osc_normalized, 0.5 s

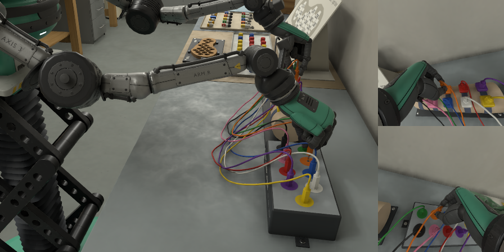R 719 -143 106, 11 24 -97, 95 -31 3, 0, tips 15 37 124, 16 57 125, 7 45 63, -10 43 56, -22 42 51. L 717 157 150, 12 -27 -96, -95 -31 -3, 1, tips 15 -35 124, 16 -56 125, 6 -46 62, -10 -43 55, -22 -42 50. Base. Camera 555 -814 508, -12 86 -49, 99 14 1

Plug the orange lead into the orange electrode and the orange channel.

[-0.001, 0.003, -0.073, 0.002, -0.011, 0.001, 0.99, -0.001, 0.007, -0.003, 0.000, -0.008, 0.005, 0.000, 0.000, 0.000, 0.000, 0.000, 0.000, 0.000, 0.000, 0.000, 0.001, -0.003, -0.071, 0.000, 0.000, 0.000, 1.00, -0.002, -0.010, -0.002, 0.003, 0.012, -0.006, 0.000, 0.000, 0.000, 0.000, 0.000, 0.000, 0.000, 0.000, 0.000, 0.000, 0.000, 0.000]
